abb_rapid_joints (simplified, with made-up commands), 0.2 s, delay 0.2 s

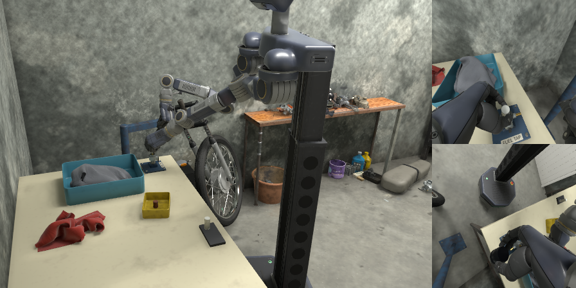R joints 61 42 -54 81 49 -103 -139, 476 -382 927, 50 -22 -84, -55 67 -50, 28, tips 16 25 124, 24 68 125, 6 68 124, -10 43 56, -22 42 51. L joints -75 73 120 44 36 15 -81, 514 -257 878, 17 -49 -86, -94 -34 0, 7, tips 15 -31 124, 15 -62 125, 7 -45 64, -10 -42 57, -22 -41 52. Torso joints 672. Base. Camera 401 1377 1602, -10 -91 -39, -99 10 3
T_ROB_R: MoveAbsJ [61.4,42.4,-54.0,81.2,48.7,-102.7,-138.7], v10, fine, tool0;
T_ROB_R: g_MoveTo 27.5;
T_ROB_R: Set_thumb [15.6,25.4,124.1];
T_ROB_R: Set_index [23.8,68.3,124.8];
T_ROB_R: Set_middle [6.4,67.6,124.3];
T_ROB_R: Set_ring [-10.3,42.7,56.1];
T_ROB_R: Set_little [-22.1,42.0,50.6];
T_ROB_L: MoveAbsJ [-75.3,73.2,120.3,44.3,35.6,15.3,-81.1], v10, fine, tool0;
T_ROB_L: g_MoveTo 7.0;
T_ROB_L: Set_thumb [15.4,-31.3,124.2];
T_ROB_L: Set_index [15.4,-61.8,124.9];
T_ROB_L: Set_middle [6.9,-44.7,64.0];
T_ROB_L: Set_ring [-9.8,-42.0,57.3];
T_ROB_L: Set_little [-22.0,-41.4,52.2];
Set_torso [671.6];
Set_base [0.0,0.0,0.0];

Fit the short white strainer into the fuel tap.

T_ROB_R: g_MoveTo 12.8;
T_ROB_R: Set_thumb [18.4,51.3,115.2];
T_ROB_R: Set_index [21.8,55.1,121.0];
T_ROB_R: Set_middle [6.1,55.6,119.4];
T_ROB_R: Set_ring [-10.7,42.2,56.0];
T_ROB_R: Set_little [-21.5,41.6,50.9];
T_ROB_L: MoveAbsJ [-74.8,71.4,118.9,42.3,35.7,15.8,-79.3], v40, fine, tool0;
T_ROB_L: g_MoveTo 0.0;
T_ROB_L: Set_thumb [15.5,-36.0,123.0];
T_ROB_L: Set_index [15.7,-56.9,123.6];
T_ROB_L: Set_middle [6.8,-44.8,63.8];
T_ROB_L: Set_ring [-9.9,-42.4,56.7];
T_ROB_L: Set_little [-21.0,-40.6,52.0];
Set_base [0.1,0.0,0.0];
